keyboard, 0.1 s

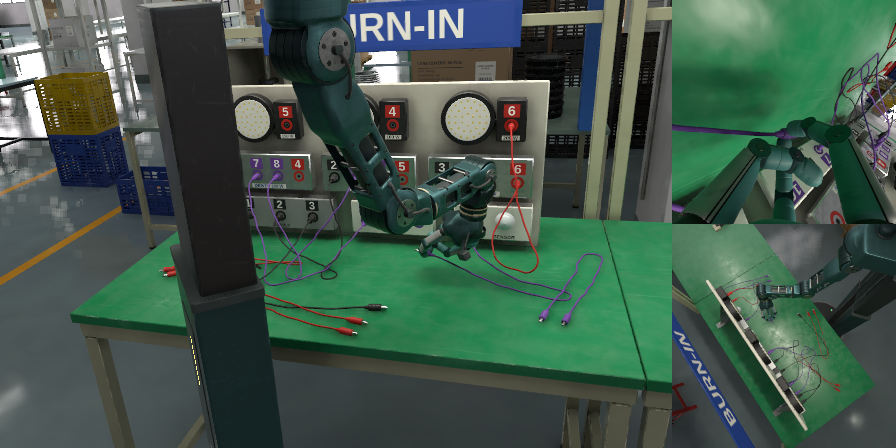R 179 624 1277, -59 71 38, -60 -70 38, 20, tips 0 30 106, 11 6 149, -11 6 148. Base. Camera 676, -3 39 92, 100 7 0

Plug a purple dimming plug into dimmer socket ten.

> a12 r3 s1 e6 x2
